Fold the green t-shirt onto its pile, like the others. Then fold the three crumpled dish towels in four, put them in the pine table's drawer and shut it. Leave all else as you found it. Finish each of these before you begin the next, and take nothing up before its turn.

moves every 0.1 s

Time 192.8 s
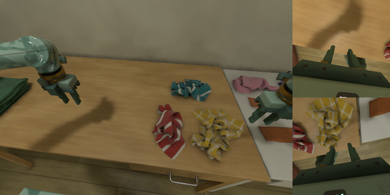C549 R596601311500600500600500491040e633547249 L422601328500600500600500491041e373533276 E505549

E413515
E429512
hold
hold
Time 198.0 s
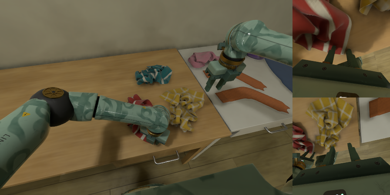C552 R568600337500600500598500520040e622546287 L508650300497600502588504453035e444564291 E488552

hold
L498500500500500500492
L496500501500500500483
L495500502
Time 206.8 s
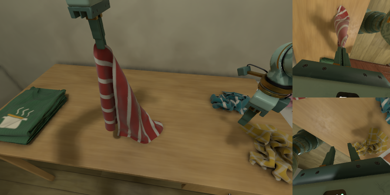C545 R582590311500600500575500566040e628548256 L469540337500600500485500401002e410508302 E508545

hold
hold
hold
hold
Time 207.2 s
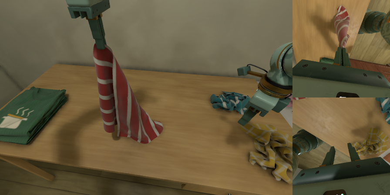C545 R582590311500600500575500566040e628548256 L469540337500600500485500401002e410508302 E508545

hold
hold
hold
hold
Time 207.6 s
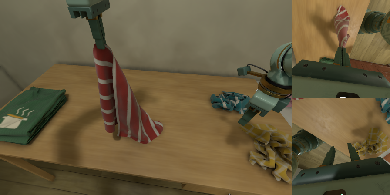C545 R582590311500600500575500566040e628548256 L469540337500600500485500401002e410508302 E508545

hold
hold
hold
hold
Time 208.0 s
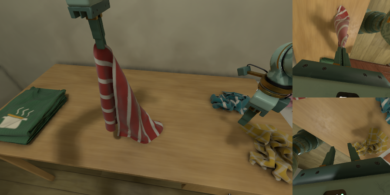C545 R582590311500600500575500566040e628548256 L469540337500600500485500401002e410508302 E508545

hold
hold
hold
hold
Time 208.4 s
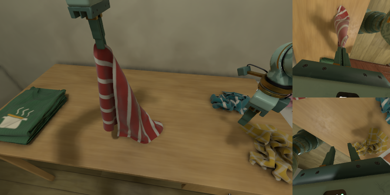C545 R582590311500600500575500566040e628548256 L469540337500600500485500401002e410508302 E508545

hold
hold
hold
hold
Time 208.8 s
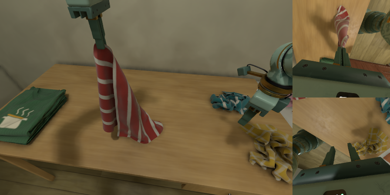C545 R582590311500600500575500566040e628548256 L469540337500600500485500401002e410508302 E508545

hold
hold
hold
hold
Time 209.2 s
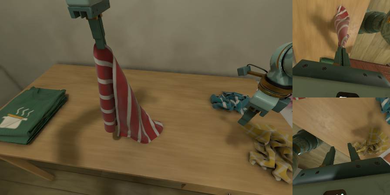C545 R582590311500600500575500566040e628548256 L469540337500600500485500401002e410508302 E508545

hold
hold
hold
hold
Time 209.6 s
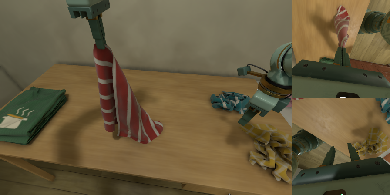C545 R582590311500600500575500566040e628548256 L469540337500600500485500401002e410508302 E508545

hold
hold
hold
hold
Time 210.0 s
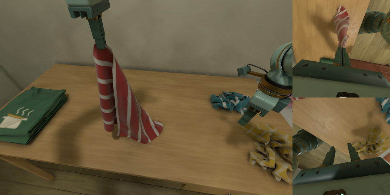C545 R582590311500600500575500566040e628548256 L469540337500600500485500401002e410508302 E508545

L501499499 B500501500
L502499499 B500502500
L503500499 B500504500
L505500498 B501505500
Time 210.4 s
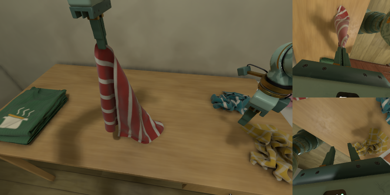C545 R582590311500600500575500566040e628548256 L471540337500600500485500401002e411508302 E508545

L506500498 B501506500
L508499498 B500508500
L509499497 B500510500
L509499496 B501511500
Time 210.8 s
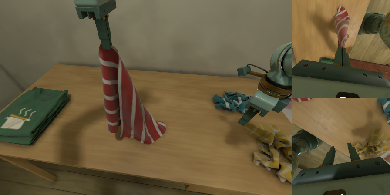C545 R582590311500600500575500566040e628548256 L474540336500600500485500401002e413507303 E508545

L511500497 B501512500
L514500498 B501513500
L514499497 B501514500
L514499496 B501514500
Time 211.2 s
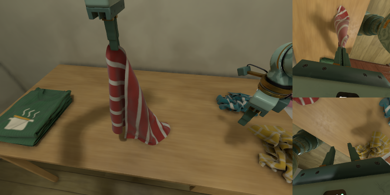C545 R582590311500600500575500566040e628548256 L480540335500600500485500401002e417506304 E508545

L514499496 B502515500
L516500496 B502516500
L516500496 B501517500
L516499495 B501517500
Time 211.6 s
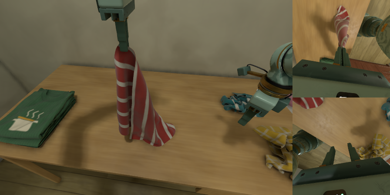C545 R582590311500600500575500566040e628548256 L486540333500600500485500401002e422505304 E508545

L516498495 B501517500
L517500496 B501517500
L517500496 B502517500
L516500496 B502516500
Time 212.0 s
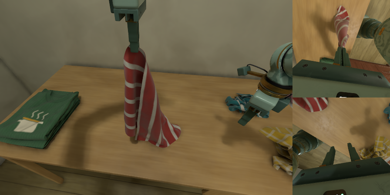C545 R582590311500600500575500566040e629548256 L494540332500600500485500401002e429504305 E508545

L515499496 B501516500
L515499496 B501515500
L514499496 B501514500
L514500497 B501514500
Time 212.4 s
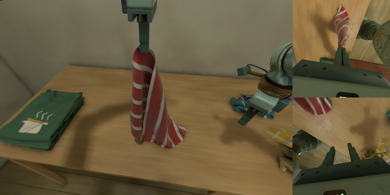C545 R582590311500600500575500566040e628548256 L500540330500600500485500401002e434503306 E508545

L512500497 B501513500
L510499497 B501511500
L510499497 B501510500
L510499497 B501509500
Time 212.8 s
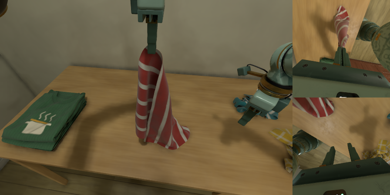C545 R582590311500600500575500566040e628548256 L505540329500600500485500401002e438503306 E508545

L507500498 B500508500
L505500498 B500506500
L504499498 B501504500
L503499499 B501503500
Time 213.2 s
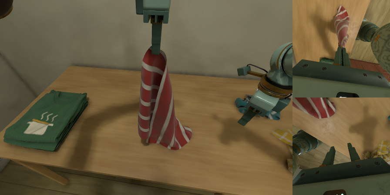C545 R582590311500600500575500566040e628548256 L507540329500600500485500401002e440503306 E508545

hold
hold
hold
hold
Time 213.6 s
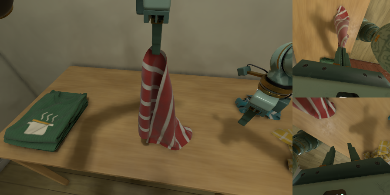C545 R582590311500600500575500566040e628548256 L507540329500600500485500401002e440503306 E508545

hold
hold
hold
hold
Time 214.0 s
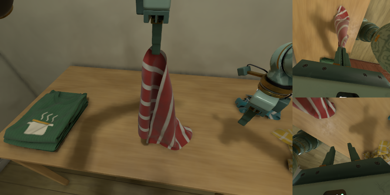C545 R582590311500600500575500566040e628548256 L507540329500600500485500401002e440503306 E508545

R488506497500504500500 L499501510502500500500
R477512494500508500500 L499503521505500499500
R472514493500510500500 L498505525506500499500
R472514493500511500500 L497507525506500499500
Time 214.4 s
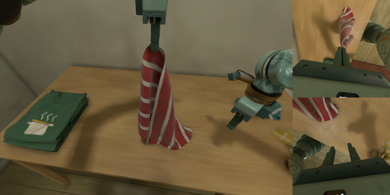C545 R573595309500600500582500557040e626549259 L506542337501600506486506401002e441505307 E508545

R472514493500511500500 L497509524505500499500
R472515493500510500497 L497510524506500499500
R472515493500510501500 L496513524506500500500
R472514493500510501500 L496515523506500500500
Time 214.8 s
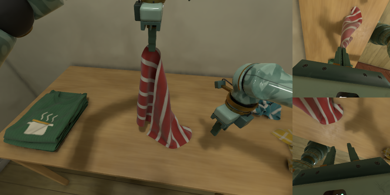C545 R561601306500600500590500543037e622552265 L505547348502599514486514402002e441510309 E508545

R472514493500510500500 L496518522506500499500
R472514493501510500500 L495521523506500499500
R472514493501510501500 L494526523506500499500
R473514493500510501500 L494530522506500499500
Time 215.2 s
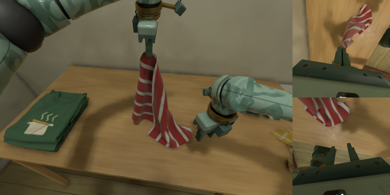C545 R549608303500600500596500529037e616555271 L503557358503598522486522403002e439518312 E508545

R472514492500510500500e482511515 L494534522505500499500
R472514493500510500500e480512515 L493537522505500499500
R472514493500510500500 L492540521506500499500
R475513493500509500500 L493539519506500500500
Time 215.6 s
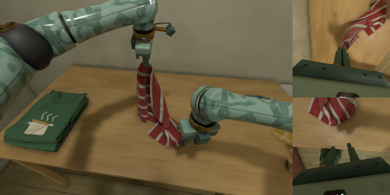C545 R538614300501600500599499515037e607559278 L500573367504596529486529405002e436530314 E508545

R484507495500505501500 L496525512
R494502498500502501500
hold
L500499498
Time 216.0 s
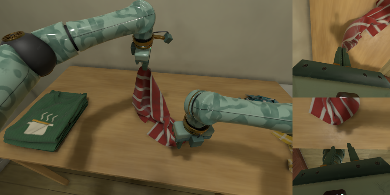C545 R535615300500600500599500511037e604560280 L500577369504595530486531406002e436534315 E508545

hold
hold
hold
hold
